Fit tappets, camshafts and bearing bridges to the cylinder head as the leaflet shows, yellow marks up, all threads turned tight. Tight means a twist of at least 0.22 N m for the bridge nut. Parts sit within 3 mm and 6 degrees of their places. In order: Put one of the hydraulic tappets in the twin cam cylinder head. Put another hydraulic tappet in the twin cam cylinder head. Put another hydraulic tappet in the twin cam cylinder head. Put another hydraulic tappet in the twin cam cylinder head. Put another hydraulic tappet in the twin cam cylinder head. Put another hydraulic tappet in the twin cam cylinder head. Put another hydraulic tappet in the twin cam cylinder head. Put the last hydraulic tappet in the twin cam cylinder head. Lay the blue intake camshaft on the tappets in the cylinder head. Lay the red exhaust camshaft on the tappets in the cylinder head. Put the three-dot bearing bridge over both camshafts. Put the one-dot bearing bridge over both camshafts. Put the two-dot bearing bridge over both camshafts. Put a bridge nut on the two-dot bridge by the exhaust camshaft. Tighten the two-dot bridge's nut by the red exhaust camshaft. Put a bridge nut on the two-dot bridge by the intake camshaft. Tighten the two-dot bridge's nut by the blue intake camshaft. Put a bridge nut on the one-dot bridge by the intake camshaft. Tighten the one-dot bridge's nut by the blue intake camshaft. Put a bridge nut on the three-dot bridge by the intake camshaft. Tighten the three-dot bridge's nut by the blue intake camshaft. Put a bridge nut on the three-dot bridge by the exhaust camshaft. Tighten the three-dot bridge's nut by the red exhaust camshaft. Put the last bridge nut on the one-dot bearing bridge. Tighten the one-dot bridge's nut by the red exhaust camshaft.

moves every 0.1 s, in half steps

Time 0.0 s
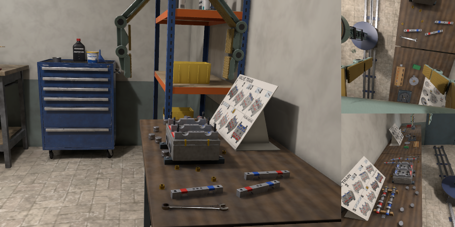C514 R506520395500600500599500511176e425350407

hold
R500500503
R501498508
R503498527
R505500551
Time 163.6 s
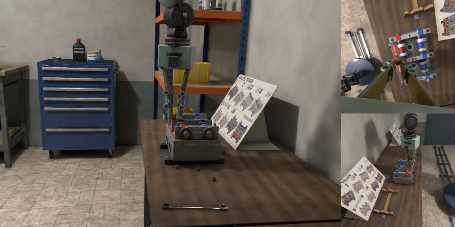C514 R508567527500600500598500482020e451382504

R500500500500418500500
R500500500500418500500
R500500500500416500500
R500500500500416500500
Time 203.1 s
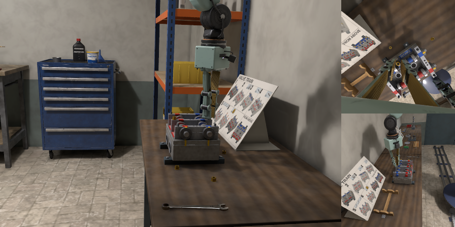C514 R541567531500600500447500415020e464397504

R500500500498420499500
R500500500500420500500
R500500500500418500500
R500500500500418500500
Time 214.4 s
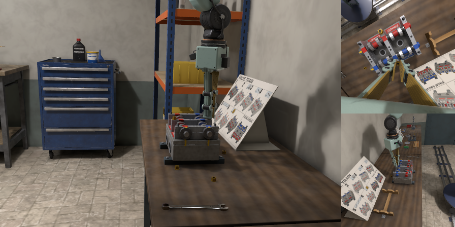C514 R541567531500600500549499587013e464397504

hold
hold
R500500500500508500500
R500500500500536500500
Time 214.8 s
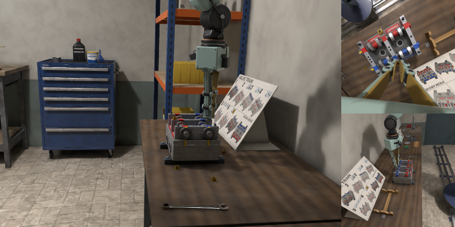C514 R541567531500600500551499586012e464397504

R500500500500566500500
R500500500499582502500
R500500500499584502500
R500500500500584500500
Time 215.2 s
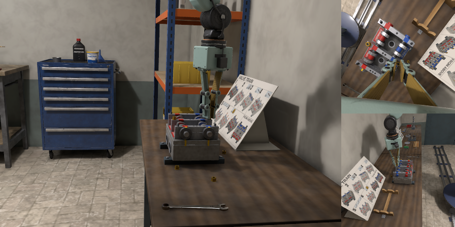C514 R541567531500600500588500547012e464397504

R500500500501584498500
R500500500500584500500
R500500500500582500500
R500500500500582500500
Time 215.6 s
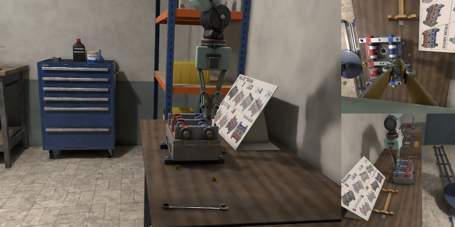C514 R541567531500600500599500488012e464397504

R500500500502584501500
R500500500502584501500
R500500500500584500500
R500500500500584500500
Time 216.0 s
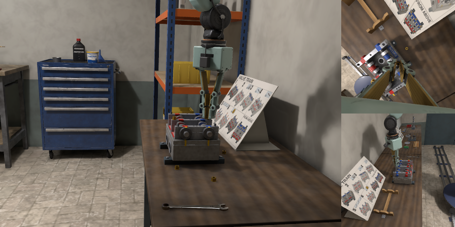C514 R541567531500600500573500432012e464397504

R500500500500582500500
R500500500500582500500
R500500500500584500500
R500500500500584500500
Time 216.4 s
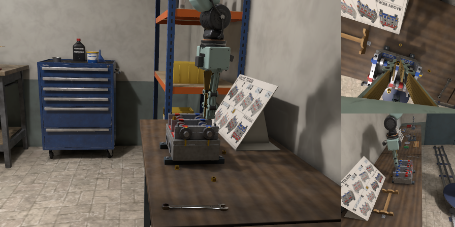C514 R541567531500600500520500402012e464397504

R500500500500584500500
R500500500500582500500
R500500500500582500500
R500500500500584500500
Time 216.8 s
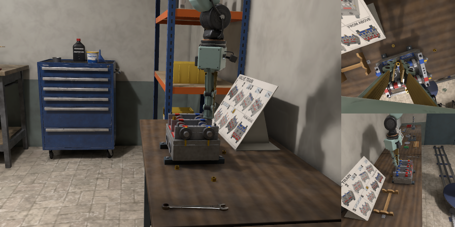C514 R541567531500600500460500408012e464397504

R500500500500584500500
R500500500500584500500
R500500500500584500500
R500500500501584498500
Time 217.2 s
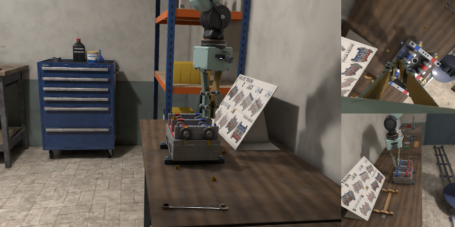C514 R541567531500600500414500449012e464397505

R500500500501582498500
R500500500500582500500
R500500500502584501500
R500500500502584501500
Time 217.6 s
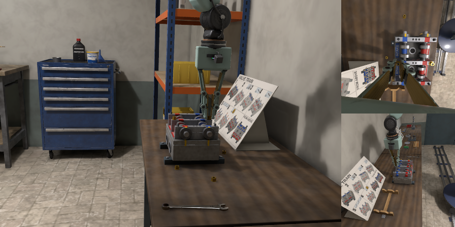C514 R541567531500600500400500508012e464397504

R500500500500584500500
R500500500500584500500
R500500500500582500500
R500500500500582500500
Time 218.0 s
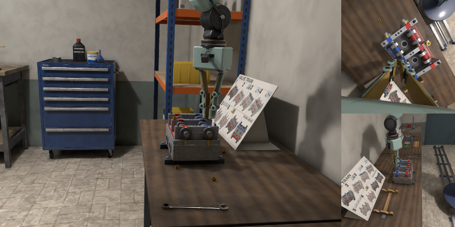C514 R541567531500600500419500559012e464397504

R500500500500572500500
R500500500500540500500
hold
hold
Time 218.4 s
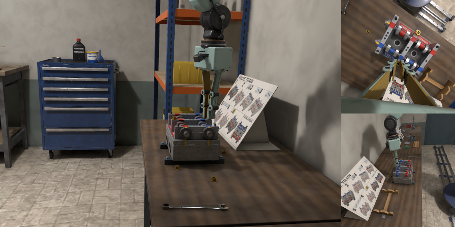C514 R541567531500600500449500586012e464397504

R500500500500500500510
R500500500500500500508
hold
hold
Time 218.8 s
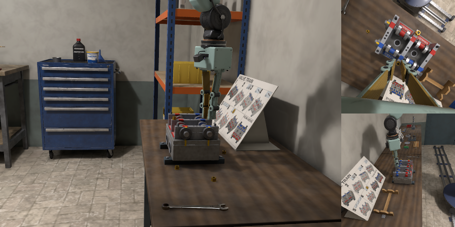C514 R541567531500600500449500586020e464397504

R500500500500498500500
R500500500500472500500
R500500500500440500500
R500500500500420500500
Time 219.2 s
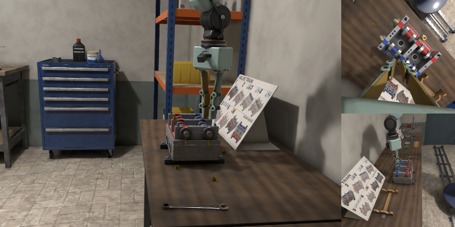C514 R541567531500600500426500568020e464397504

R500500500500416500500
R500500500500416500500
R500500500500416500500
R500500500500416500500
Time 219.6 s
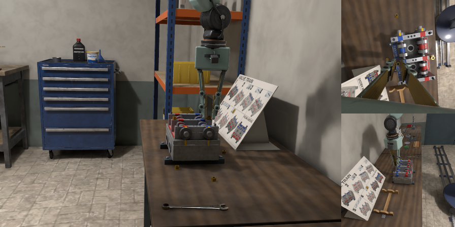C514 R541567531500600500401500512020e464397504

R500500500500418500500
R500500500500418500500
R500500500500416500500
R500500500500416500500
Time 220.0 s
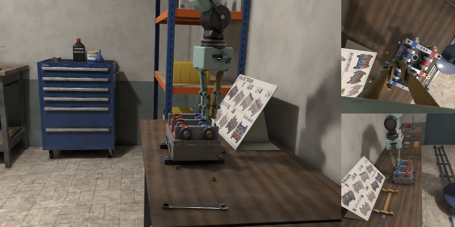C514 R541567531500600500412500452020e464397504

R500500500500416500500
R500500500500416500500
R500500500500418500500
R500500500500418500500
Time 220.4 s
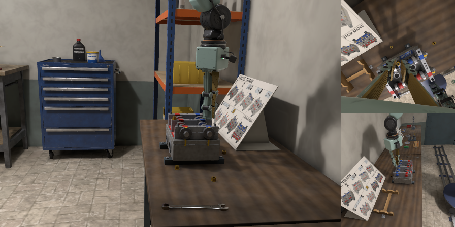C514 R541567531500600500456500410020e464397504

R500500500500416500500
R500500500500416500500
R500500500500418500500
R500500500500418500500
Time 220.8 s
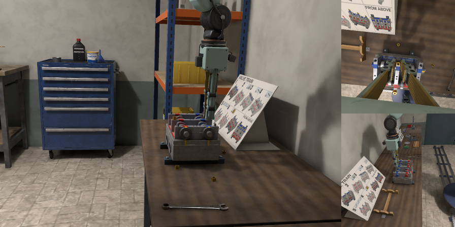C514 R541567531500600500517500401020e464397504

R500500500500416500500
R500500500498416499500
R500500500498416499500
R500500500500416500500
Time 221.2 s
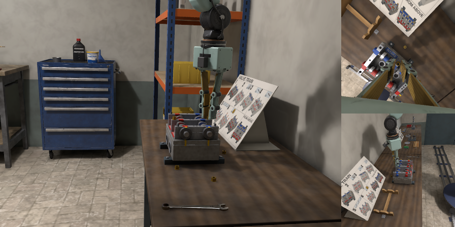C514 R541567531500600500565500424020e464397504

R501500498500416500500
R500500500500418500500
R499500502500418500500
R500500500500416500500
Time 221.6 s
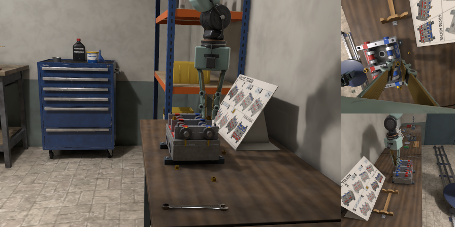C514 R541568531500600500599500484020e464397504

R501500498500416500500
R500500500500418500500
R500500500500418500500
R500500500500416500500
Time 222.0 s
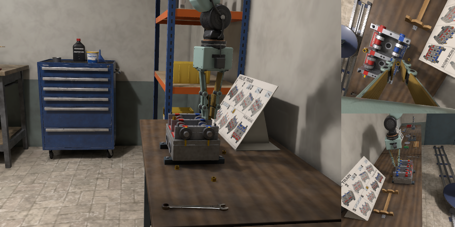C514 R541567531500600500590500544020e464397504

R500500500500416500500
R500500500500418500500
R500500500500422500500
R500500500500450500500
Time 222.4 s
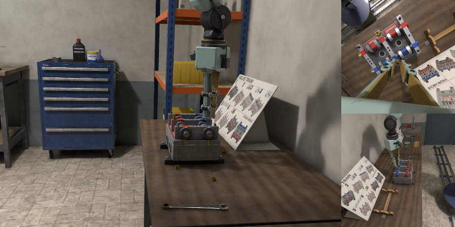C514 R541567531500600500551500586020e464397504

hold
hold
R500500500500502500480
hold
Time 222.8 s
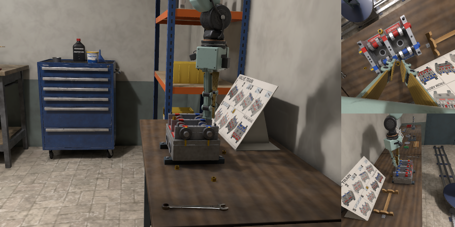C514 R541568531500600500549500587015e464397504

hold
hold
R500500500500506500500
R500500500500534500500
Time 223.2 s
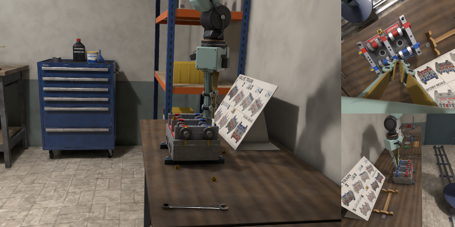C514 R541568531500600500552500585012e464397504

R500500500500566500500
R500500500500580500500
R500500500500582500500
R500500500500584500500
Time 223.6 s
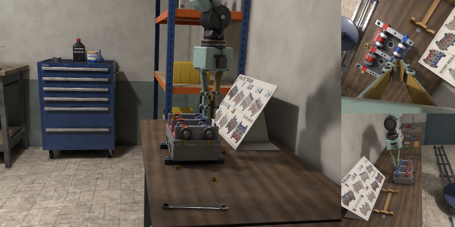C514 R541568531500600500591500542012e464397504

R500500500500584500500
R500500500500584500500
R500500500500582500500
R500500500500582500500
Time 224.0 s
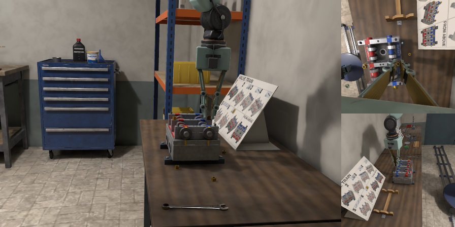C514 R541568531500600500598500482012e464397504

R500500500500584500500
R500500500500584500500
R500500500500584500500
R500500500500584500500
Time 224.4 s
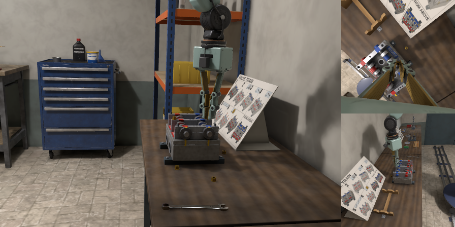C514 R541568531500600500569500428012e464397504

R500500500500584500500
R500500500500582500500
R500500500500582500500
R500500500500584500500
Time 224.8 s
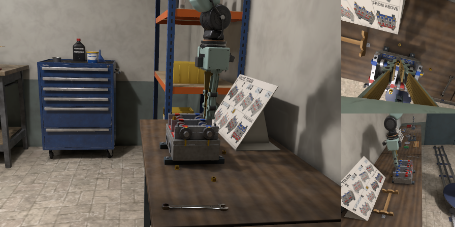C514 R541568531500600500515500401012e464397504

R500500500500584500500
R500500500500584500500
R500500500500584500500
R500500500500584500500
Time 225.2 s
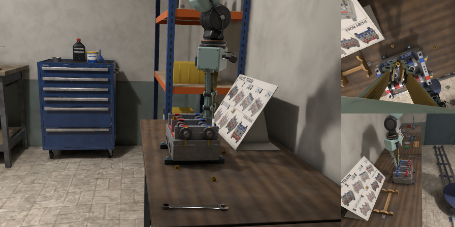C514 R541568531500600500454500411012e464397504

R500500500500584500500
R500500500500582500500
R500500500500582500500
R500500500500584500500
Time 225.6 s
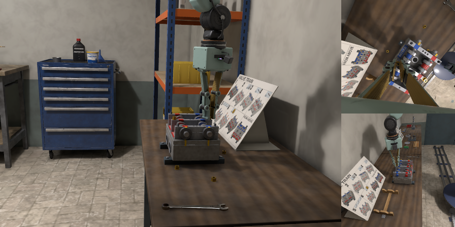C514 R541568531500600500411500454012e464397504

R500500500500584500500
R500500500500584500500
R500500500500582500500
R500500500500584500500
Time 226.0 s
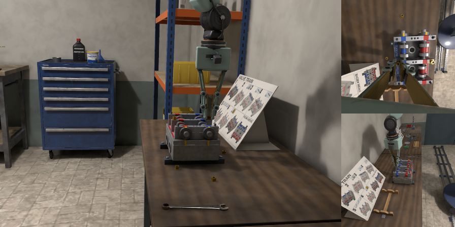C514 R541568531500600500400500507012e464397504

R500500500500584500500
R500500500500584500500
R500500500500584500500
R500500500500582500500
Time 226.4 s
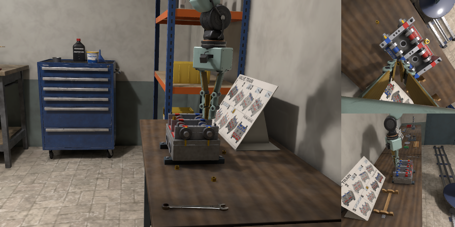C514 R541568531500600500428500569012e465397504

R500500500500572500500
R500500500500542500500
R500500500500514500500
hold
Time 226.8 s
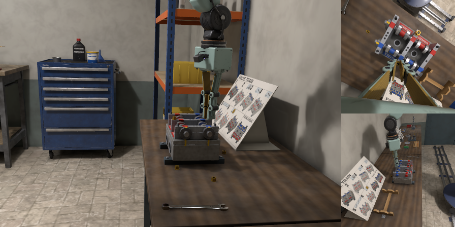C514 R541568531500600500449500586012e465397504

hold
R500500500500500500510
R500500500500500500508
hold
hold
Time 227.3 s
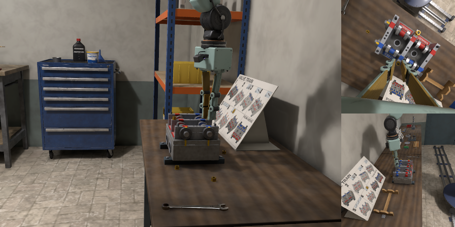C514 R541568531500600500449500586021e465397504

R500498500500490500500
R500498500500458500500
R500500500500430500500
R500502500500418500500
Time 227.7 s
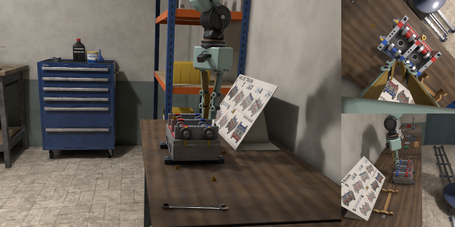C514 R541568531500600500433500574020e464397504

R500500500500416500500
R500500500500416500500
R500500500500416500500
R500500500500416500500
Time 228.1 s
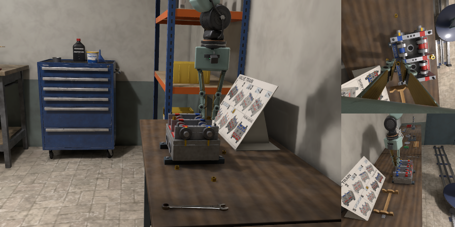C514 R541568531500600500401500513020e464397504

R500500500500416500500
R500500500500416500500
R500500500500418500500
R500500500500418500500
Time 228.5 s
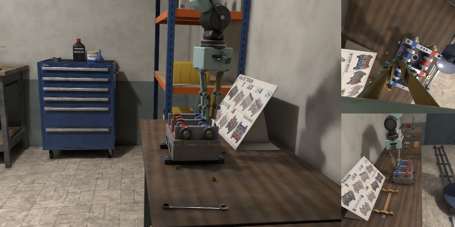C514 R541568531500600500412500453020e464397504

R500500500500416500500
R500500500500416500500
R500500500500418500500
R500500500500418500500
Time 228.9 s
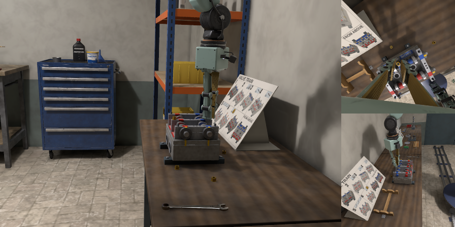C514 R541568531500600500455500411020e464397504

R500500500500416500500
R500500500500416500500
R500500500500416500500
R500500500500416500500
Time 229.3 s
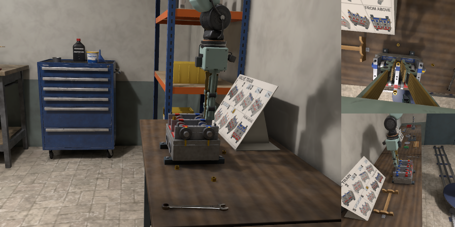C514 R541568531500600500516500401020e464397504

R500500500500416500500
R500500500500418500500
R500500500498418499500
R500500500498416499500
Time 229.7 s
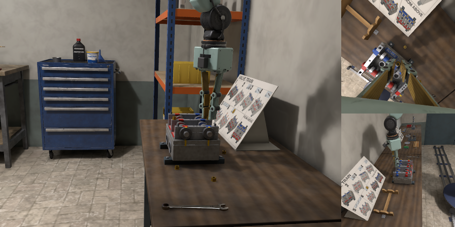C514 R541568531500600500570500429020e464397504

R500500500500416500500
R500500500500416500500
R500500500500418500500
R500498500500428500500
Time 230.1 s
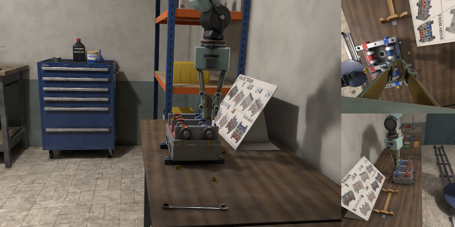C514 R541568531500600500599500483020e464397504

R501500498500458500500
R498500499500486500500
hold
R500500500500500500480
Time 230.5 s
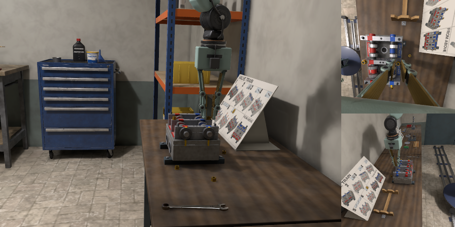C514 R541568531500600500600500502021e464397504

hold
R500500500
hold
hold
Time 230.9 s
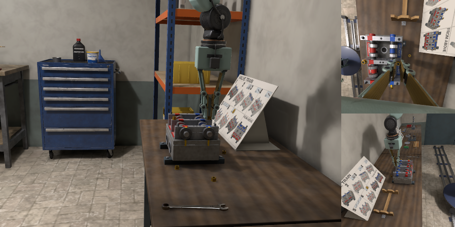C514 R541568531500600500600500502012e464397504

hold
R500502500500512500500
R500502500500542500500
R500502500500568500500
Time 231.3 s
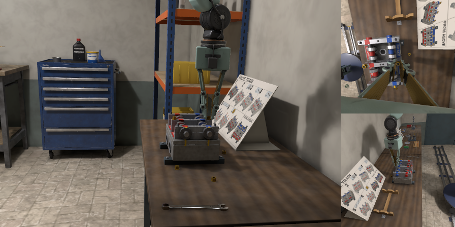C514 R541568531501600500598500482012e464397504

R500502500500580500500
R500502500500582500500
R500502500502582501500
R500502500502580501500
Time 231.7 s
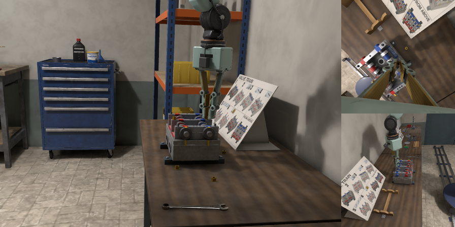C514 R541568531500600500571500430012e464397504

R500502500500582500500
R502502501500582500500
R502502501500582500500
R500502500502582501500
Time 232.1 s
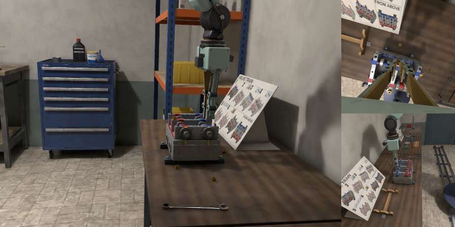C514 R541568531500600500518500402012e464397504

R500502500500582500500
R500502500500580500500
R500502500500580500500
R500502500502582501500
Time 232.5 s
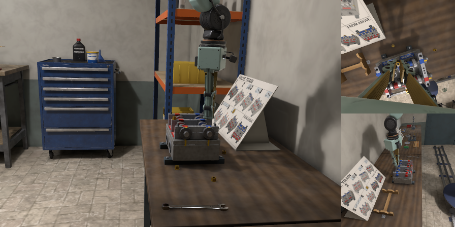C514 R541568531500600500460500409012e464397505

R500502500502582501500
R500502500500582500500
R500502500500580500500
R500502500500580500500
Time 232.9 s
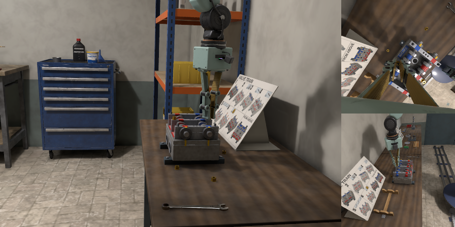C514 R541568531500600500415500447012e464397504

R500502500500574500500
R500506500500558500500
R500510500500544500500
R500514500500538500500
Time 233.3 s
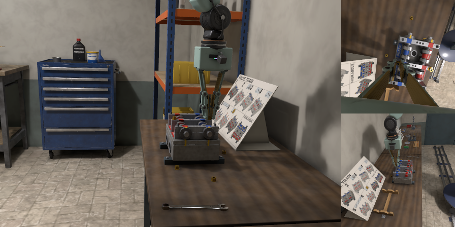C514 R541568531500600500402500483012e465397504

R500518500500538500500
R500522500500538500500
R500524500500538500500
R500524500500536500500
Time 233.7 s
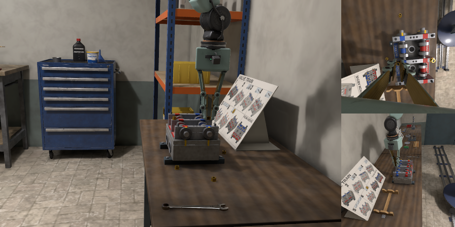C514 R541568531500600500401500515012e465398505

R500520500500536500500
R500520500500538500500
R500520500500540500500
R500520500500540500500
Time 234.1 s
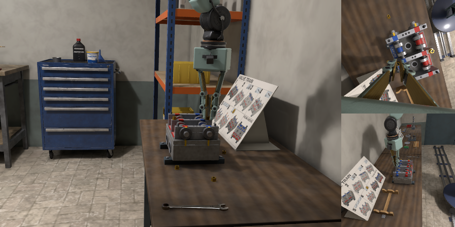C514 R541568531500600500409501541012e465398505

R500520500500540500500
R500520500502540501500
R500520500502540501500
R500520500500540500500
